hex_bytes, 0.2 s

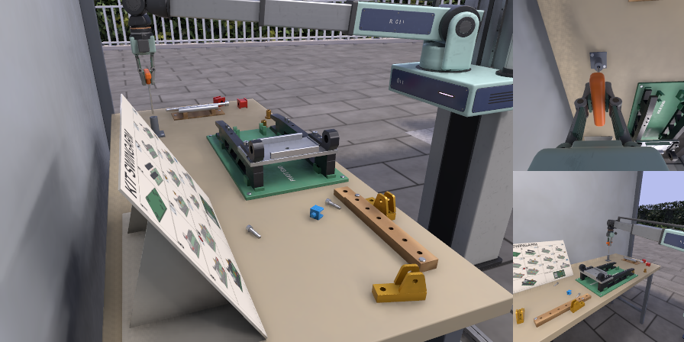R -356 248 1240, 1 100 -2, 95 0 32, 16. Base. Camera 1237, -1 43 91, 100 3 0

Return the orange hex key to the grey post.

811807866800800800FFF800800800
